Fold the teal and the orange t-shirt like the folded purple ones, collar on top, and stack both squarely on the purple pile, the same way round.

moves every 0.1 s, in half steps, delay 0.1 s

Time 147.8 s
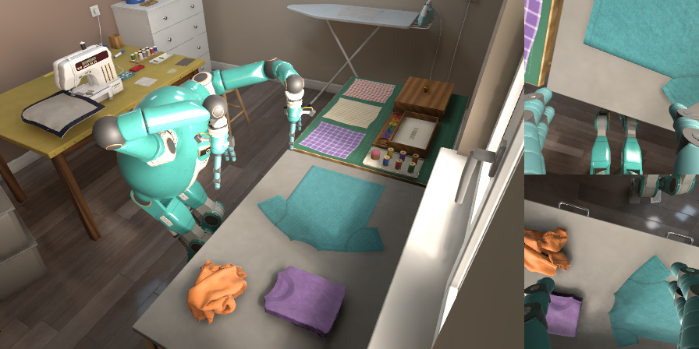C539 R460689498500600500521500598126t500425646i512574647m488574647e389635475 L524715582499600501479501402126t500575645i512426647m488426647e506670653

hold
B501502497
B504507490
B508514480
B511521471
B514527463
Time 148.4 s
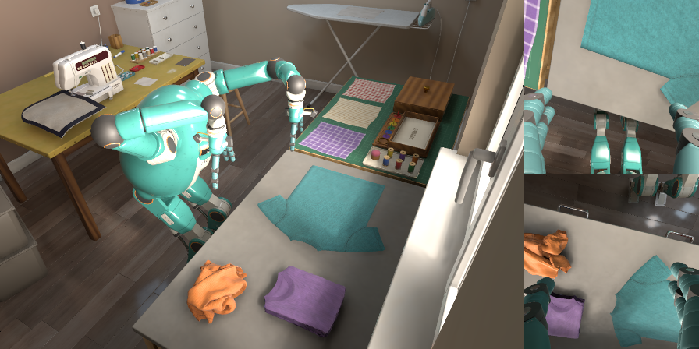C539 R459689498500600500525500597126t500425646i512574647m488574647e388635477 L526715580500600501475501403126t500575645i512426647m488426647e510670652

B517530457
B518532454
B518533454
B518532455
B516528459
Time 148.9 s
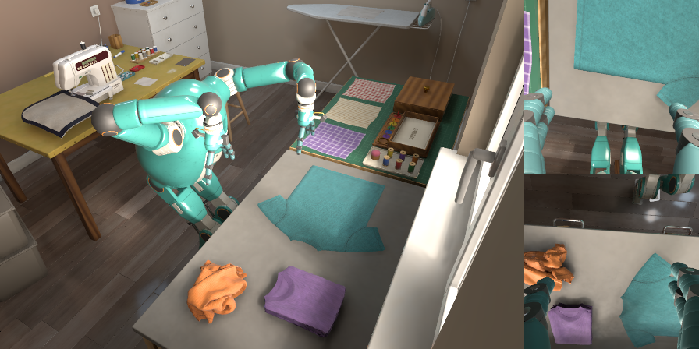C539 R456689504500600500542500591126t500425646i512574647m488574647e381635497 L536715572499600501458501409126t500575645i512426647m488426647e534670645

B514524465
B510519473
B507512482
B503505492
hold
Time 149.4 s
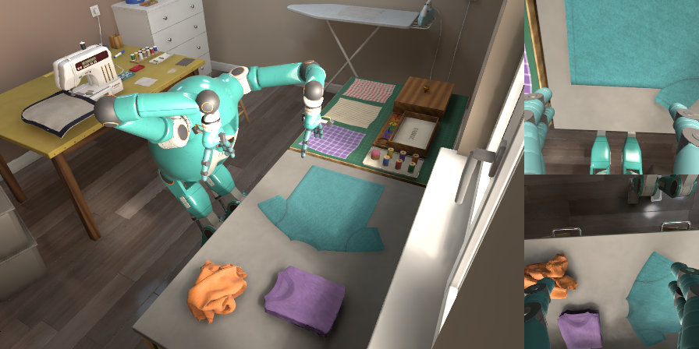C539 R454689506500600500550500587126t500425646i512574647m488574647e379635506 L540715567499600501450500414126t500575645i512426647m488426647e545670639

hold
hold
hold
hold
hold
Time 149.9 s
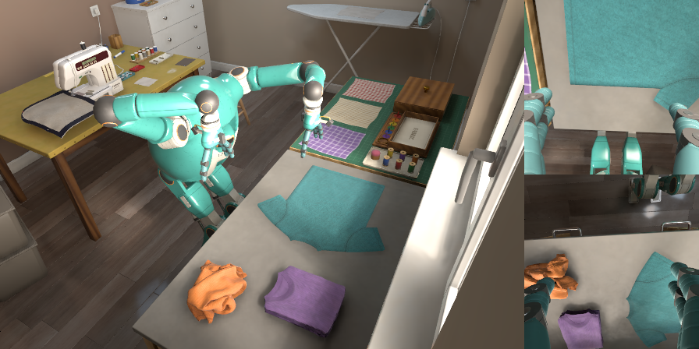C539 R454689506500600500550500587126t500425646i512574647m488574647e379635505 L540715566500600501450500413126t500575645i512426647m488426647e545670639

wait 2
R500502498
R498508492502496498500
R498514486504492496500
R498518482506490494500
R500526478508488494500e490544464
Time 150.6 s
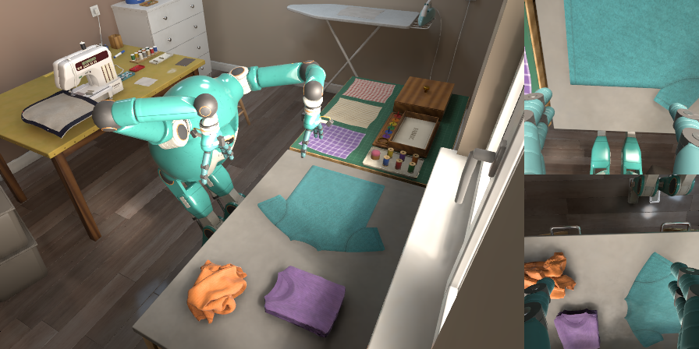C539 R454691504502600502546497589126t500425646i512574647m488574647e378637503 L540715566500600501450500413126t500575645i512426647m488426647e545670640

R502534478508484494500e495556458
R508544480508478494500e501564454
R516552486508474494500e509570450
R524556492508468492500e521574450
R534562502508464494500
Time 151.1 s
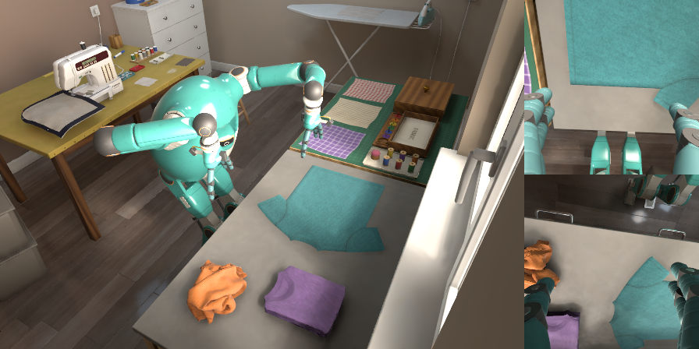C539 R456702499507599511528488595126t500425646i512574647m488574647e378653492 L540715566500600501450500413126t500575645i512426647m488426647e545670640

R544564515508458494500e549584451
R552564525506454494500e561574459
R558562537502450494500e572568465
R563558549500446496500e586562471
R565552557496444496500e596554479
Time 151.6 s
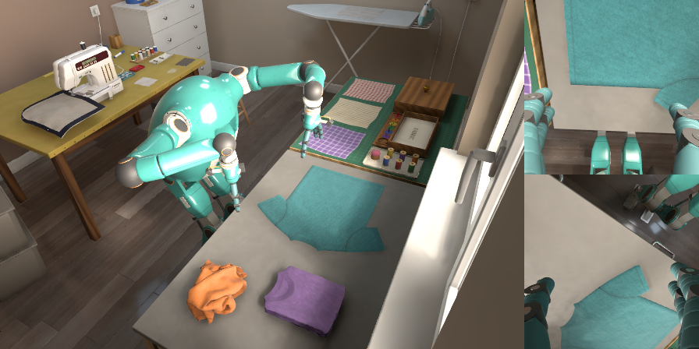C539 R471720507504598519480482596126t500425646i512574647m488574647e397677478 L540715566500600501450501413126t500575645i512426647m488426647e545669640

R563546563494444494500e602540491
R559540567492444496500e598532497
R555530567488446496500e598518505
R547526567488450496500e594512513
R539522561488454496500e584506517
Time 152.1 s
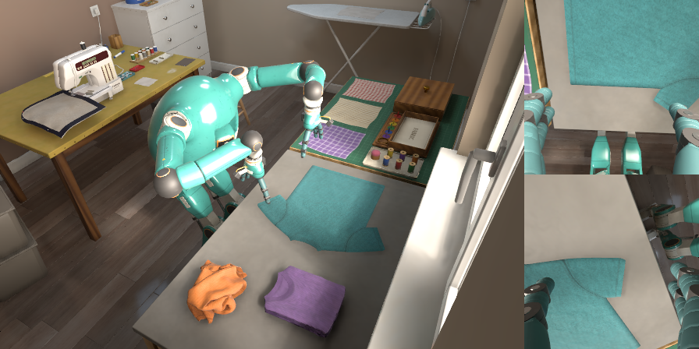C539 R487731524499599512435491575126t500425646i512574647m488574647e424685478 L540715566500600501450501413126t500575645i512426647m488426647e545670639

R533516552488458496500e572498519
R525512544488464496500e560494519
R520508536490472496500e546492517
R514508526492480498500
R510502516494488500500
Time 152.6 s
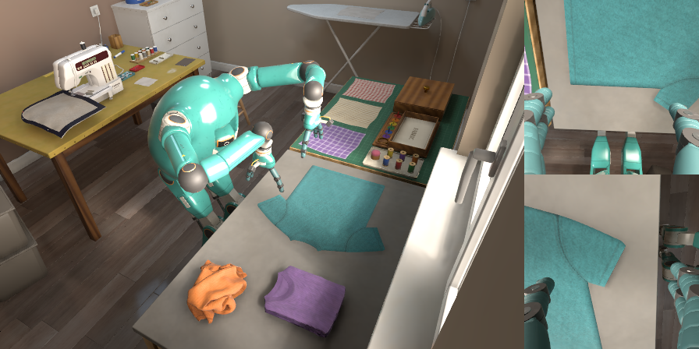C539 R493734534500600502416499554126t500425646i512574647m488574647e438684482 L540715566500600501450501413126t500575645i512426647m488426647e545670639

R504502506498494500500
hold
hold
hold
R500502500t500501500i500499500m500499500 L502506504500492500500t500498500i500502500m500502500
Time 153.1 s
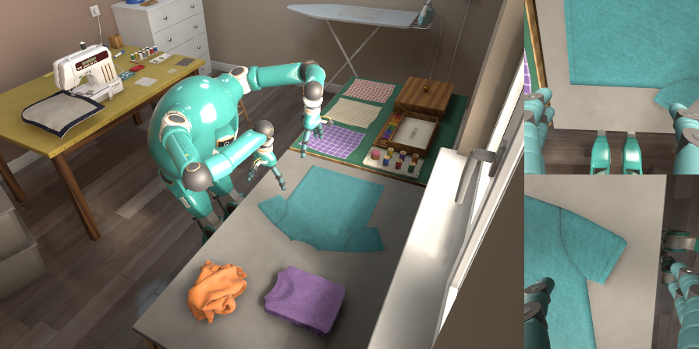C539 R494734535500600500413500550126t500425646i512574647m488574647e441684483 L540715566500600501450501414126t500575645i512426647m488426647e545670639

R500506500t500503501i500497501m500497501 L502512508500484500500t500496501i500503501m500503501
R500510500t500511504i500491503m500491503 L504520512500476500500t500488504i500509503m500509503
R500512500t500504500i500496500m500496500 L506526516500470500500t500496500i500505500m500505500
R500512500 L506528518500466500500t500498499i500503499m500503499
R500512500t500503497i500496498m500496498 L506528518500464500500t500497497i500504498m500504498
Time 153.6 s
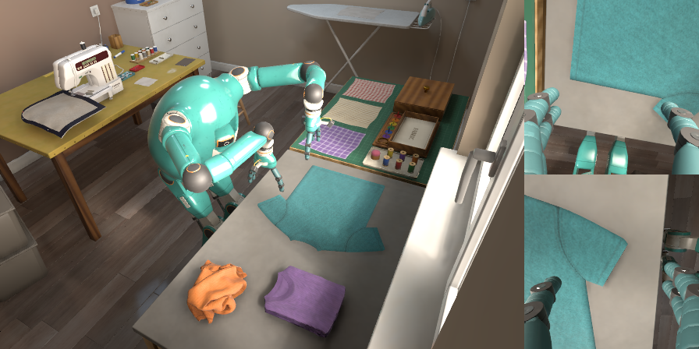C539 R494737535500600500413500550119t500432647i512567648m488567648e441686483 L541721570500600501471501404117t500568647i512434648m488434648e546672643

R500514500t500504499i500501499m500501499 L506528518500464500500t500497500i500499500m500499500
R500514500t500507502i500495501m500495501 L504528516500466500500t500492502i500506502m500506502
R500514500t500504500i500495500m500495500 L504528516500466500500t500497500i500504500m500504500
R500514500t500509499i500489499m500489499 L506528518500466500500t500492499i500509499m500509499
R500514500i500491499m500491499 L506528518500466500500t500493498i500508498m500508498
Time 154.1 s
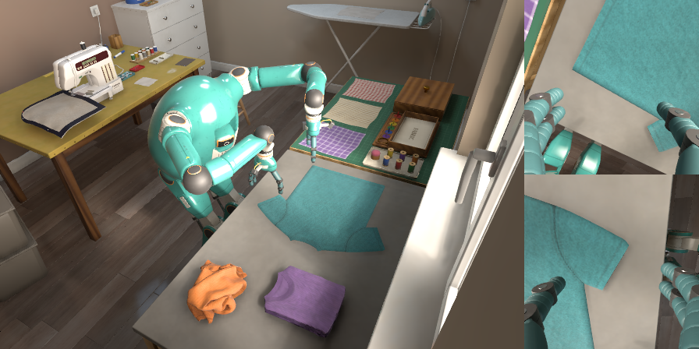C539 R494740535500600500413500550103t500440646i512560647m488560647e441688483 L542728575500600501504501400103t500560646i512440648m488440648e547675649

R500512500t500507499i500490499m500490499 L506528518500466500500t500493499i500509499m500509499
R500512500t500505500i500495500m500495500 L506528518500464500500t500495500i500504500m500504500
R500514500t500505500i500495500m500495500 L506526516498464500500t500495500i500505500m500505500
R498514500t500507500i500495500m500495500 L506528516500466500500t500494500i500505500m500505500
R498514500t500508500i500491500m500491500 L504528518500466500500t500493500i500509500m500509500
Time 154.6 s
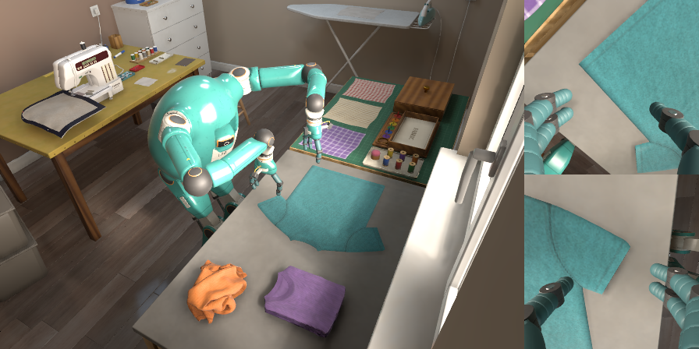C539 R494744535500600500414500550085t500448646i512550647m488550647e441689483 L544735579500600500533500406085t500551646i512449647m488449647e548678653

R500512500t500508500i500495500m500495500 L504528516500466500500t500492500i500505500m500505500
R500512502t500507500i500492500m500492500 L506528518500466500500t500493500i500508500m500508500
R500514500500502500500t500506500i500495500m500495500 L506528518500466500500t500494500i500505500m500505500
R500514500t500506500i500491500m500491500 L506528518500466500500t500494500i500508500m500508500
R500514500i500495500m500495500 L506528516500466500500t500496500i500505500m500505500e500502516
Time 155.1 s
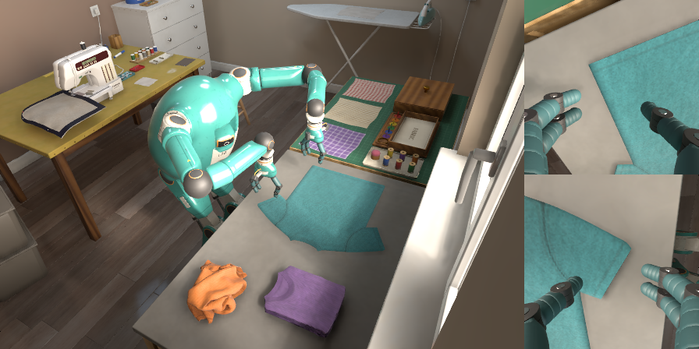C539 R494747535500600500414500551064t500459646i512540646m488540646e441691483 L545743584500600500561500421065t500541646i512459647m488459647e549681658

R500514500t500508500i500492500m500492500 L506528516500466500500t500492500i500508500m500508500e500502516
R500512500t500505500i500495500m500495500 L504528516500464500500t500498500i500502500m500502500
R500512500t500505500i500495500m500495500 L504528518500466502500t500492498i500506499m500506499
R500510500t500505500i500495500m500495500 L504520514498474500500t500495500i500505500m500505500
R500508500t500505500i500495500m500495500 L504516510500480500500t500495500
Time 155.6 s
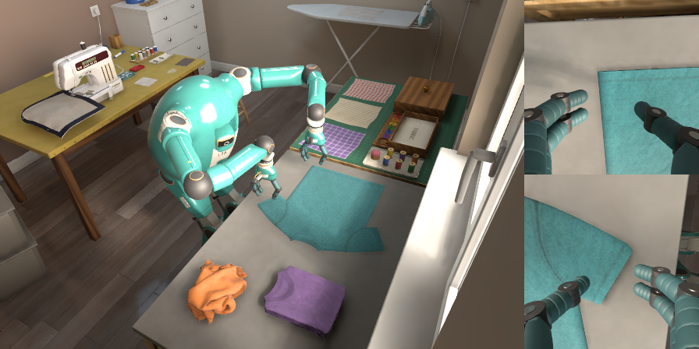C539 R494751535500600500414500551046t500468646i512531647m488531647e440693483 L546750588500600500584500446047t500532645i512468646m488468646e549684663

R500504500t500502500i500499500m500499500 L502508506t500496501i500504501m500504501
Rt500508498i500494499m500494499 Li500505500m500505500
Rt500502500i500498500m500498500 Lt500492498i500506499m500506499
Rt500506499i500496499m500496499 Lt500499500i500502500m500502500
R500502500t500498501i500500501m500500501 L500502498
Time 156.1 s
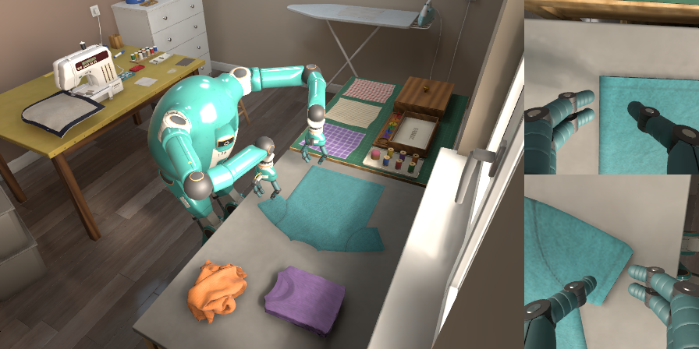C539 R494751535500600500414500551035t500474645i512526646m488526646e440693483 L546751589500600500586500450034t500525645i512474646m488474646e549684663

R500506500 L500506498
R500512500 L500512500
R502518500502500502500 L500518500
R502522500 L500524500500500502500
R500526500 L502526500502500502500
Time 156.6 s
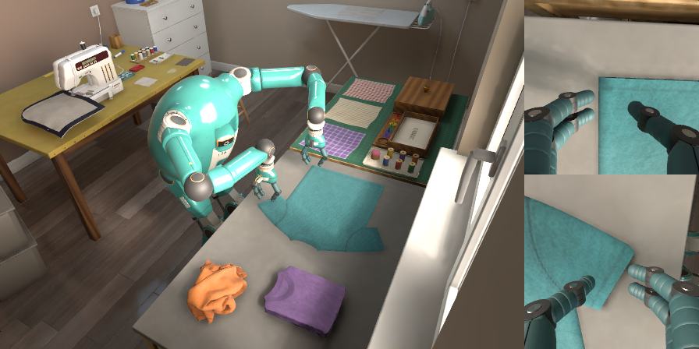C539 R494754535499600501414499551037t500473646i512527647m488527647e440695484 L546754589499600500586501449037t500527646i512473647m488473647e549685663

R500526500500500502500 L502526500502500502500
R500520500 L502520498
R500514500 L500514500
R500508500502500500500 L500508500
hold
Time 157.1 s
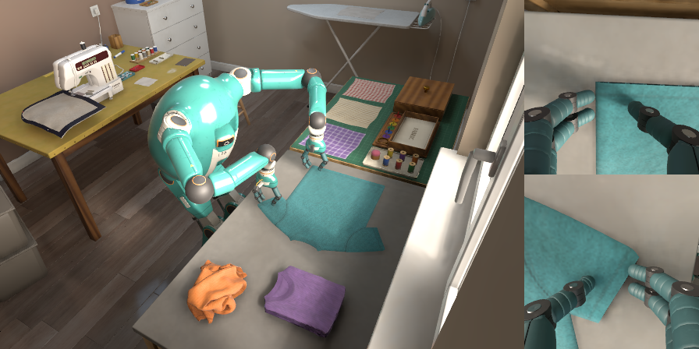C539 R494759535498600501414498551037t500473646i512527647m488527647e440698484 L547760589498600501586502449037t500527646i512473647m488473647e549689662

Ri500500499
hold
hold
R500508500 L500502500
R500510500t500499500 L500506500
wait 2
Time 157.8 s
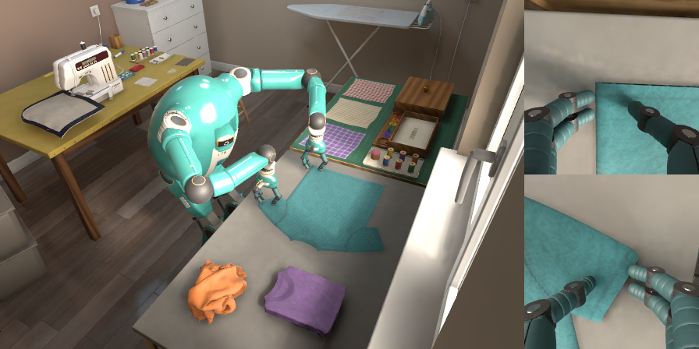C539 R494760535499600501414498551036t500474645i512527646m488527647e440698484 L546761589498600501586502449037t500527646i512473647m488473647e549689662

Rt500498501
hold
Rt500497501
R498506502i500499501 L500504500
R498504502 L500506500
L500506500t500501500
R500504500
Rt500498501
Ri500501500
Rt500502501i500498500m500497499 Lt500498500i500503500m500503500
Rt500505499i500495499m500494498 Lt500496499i500504499m500504499
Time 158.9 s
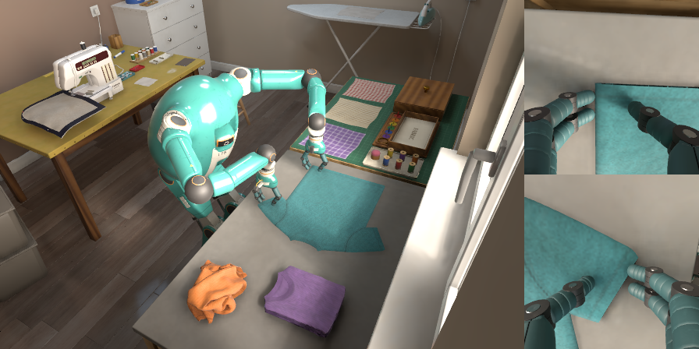C539 R494759535498600501414498551037t500472645i512526647m488526647e440698484 L547761589499600501586502449037t500527645i512473647m488473647e549689662

Rt500511497i500490498m500490497 Lt500498500i500503500m500503500
Rt500514495i500488497m500489497 Lt500495499i500504499m500504499
Rt500510497i500492498 Lt500499501i500500501m500500501
Rt500503500i500497500m500497500 Lt500498500i500502500m500502500
Rt500499502i500500501m500500501 Lt500494499i500506499m500506499
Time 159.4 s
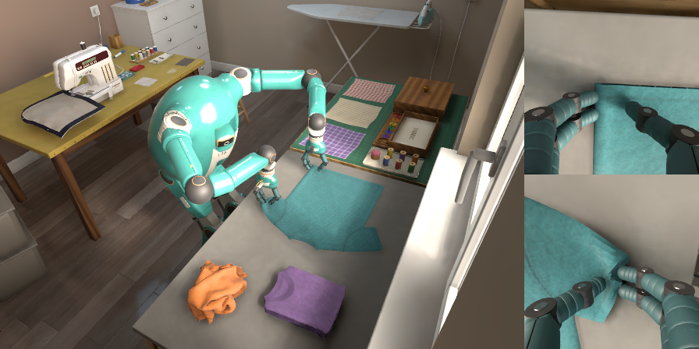C539 R494760535498600502414497551012t500486642i512514644m488514644e440698484 L547761589499600501586501449030t500524645i512477647m488477647e549689662

Rt500497502i500502501m500502502 Lt500487496i500511497m500511497
Rt500495503i500504502m500505502 Lt500482493i500514495m500514495
Rt500498501i500501501m500501501 Lt500483493i500514495m500514495
Rt500502500i500497500m500498500 Lt500490497i500509498m500509498
Rt500507498i500493498m500493498 Lt500494499i500506499m500506499
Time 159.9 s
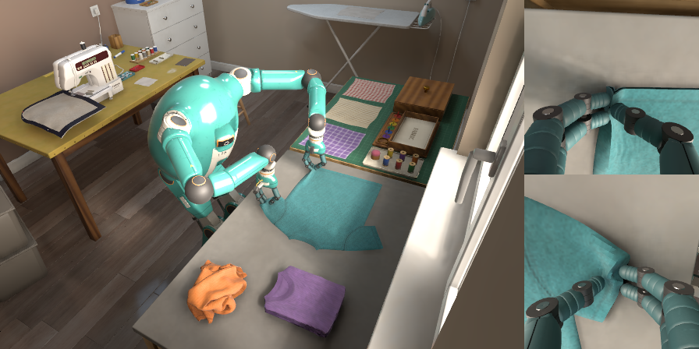C539 R494760535498600502414497551015t500484644i512516646m488517646e440698484 L546762589498600501586502449000t500506639i512492642m488492642e549690662

Rt500513495i500488496m500488496 Lt500496500m500504500
Rt500516493i500487495m500486495 Lt500493498i500507498m500507498
Rt500513494i500489496m500489496
Rt500510496i500491497m500491497 Lt500490496i500510497m500509497
Rt500510496i500490497 Lt500489495i500510496m500510496
Rt500511495i500490496m500491497 Lt500488495i500511496m500511496
Rt500512494i500489495m500490496 Lt500488494
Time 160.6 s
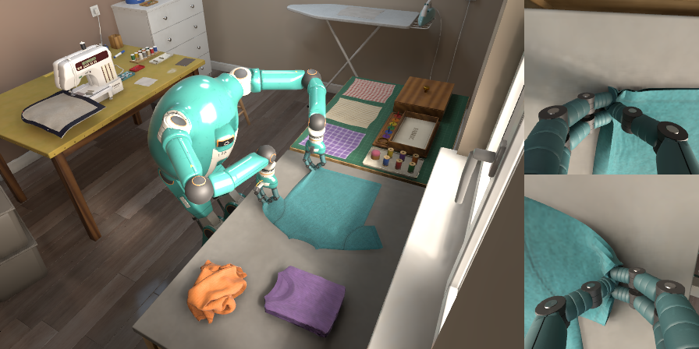C539 R494760535498600502414497551000t500495641i512506644m488506644e440698484 L546761589498600501586502449000t500506641i512493644m488493644e549690662

Ri500489495 Li500512495m500511495
Rm500490496 Lt500487494m500512495
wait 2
Rt500513494i500488495 Lt500487493i500513494m500513494
Rm500490495 Lt500486493
Rm500489495
Rt500513493
Ri500487494
R500498500m500488495 L500500500
R500494500 L500496500
R498490502 L498490502i500514494
R496484502t500514493 L496484502
R496480502 L496480502
